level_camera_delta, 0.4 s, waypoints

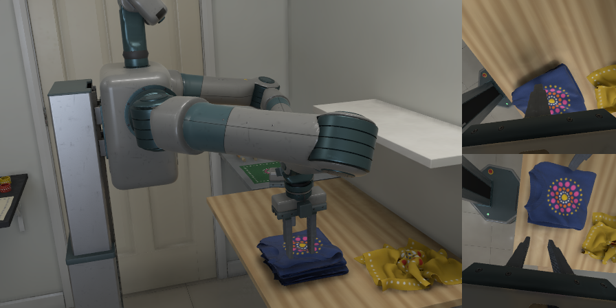R 149 629 1134, 3 99 10, 96 -6 26, 48. L 154 653 1358, 0 100 0, 99 0 -14, 0. Base. Camera 764, -1 30 95, 100 5 0

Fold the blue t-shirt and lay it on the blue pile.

R500500500 L572508512500464499501 B500500500
